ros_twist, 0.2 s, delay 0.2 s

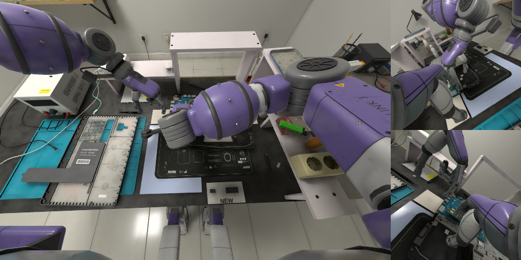R 416 55 59, 7 0 -100, 100 0 7, 52, tips 15 13 124, 23 80 125, 6 80 125, -10 40 66. L 447 160 104, -22 4 -97, 6 100 3, 47, tips 15 -4 123, 15 -89 124, 7 -43 74, -10 -40 66. Base. Head 0 63. Camera 165 0 500, 45 0 -89, 0 -100 0

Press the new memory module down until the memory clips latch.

right_twist: {linear: {x: 0.018, y: -0.005, z: -0.033}, angular: {x: 0.02, y: 0.03, z: -0.01}}
right_gripper: {position: 0.052}
right_thumb: {thumb_x: 0.000, thumb_y: 0.000, thumb_z: 0.000}
right_index: {index_x: 0.000, index_y: 0.000, index_z: 0.000}
right_middle: {middle_x: 0.000, middle_y: 0.000, middle_z: 0.000}
right_ring: {ring_x: 0.000, ring_y: 0.000, ring_z: 0.000}
left_twist: {linear: {x: 0.001, y: 0.007, z: 0.003}, angular: {x: 0.00, y: 0.00, z: 0.00}}
left_gripper: {position: 0.047}
left_thumb: {thumb_x: 0.000, thumb_y: 0.000, thumb_z: 0.000}
left_index: {index_x: 0.000, index_y: 0.000, index_z: 0.000}
left_middle: {middle_x: 0.000, middle_y: 0.000, middle_z: 0.000}
left_ring: {ring_x: 0.000, ring_y: 0.000, ring_z: 0.000}
cmd_vel: {linear: {x: 0.000, y: 0.000}, angular: {z: 0.00}}
head: {pan: 0.00, tilt: 0.00}
